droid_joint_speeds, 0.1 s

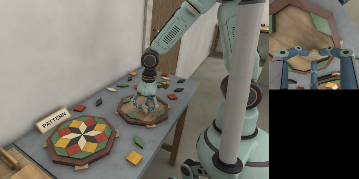R joints -32 6 131 -8 34 -78, 276 184 45, 0 2 -100, -45 90 2, 32, tips 0 -24 132, 21 11 132, -22 12 133. Torso joints 216. Base. Camera -164 699 525, 62 -61 -49, -69 -72 3

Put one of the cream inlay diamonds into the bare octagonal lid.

[0.06, 0.02, 0.00, -0.04, -0.02, -0.10, 0.88, 0.000, 0.000, 0.000, 0.000, 0.000, 0.000, 0.000, 0.000, 0.000, 0.000, 0.000, 0.000, 0.00]
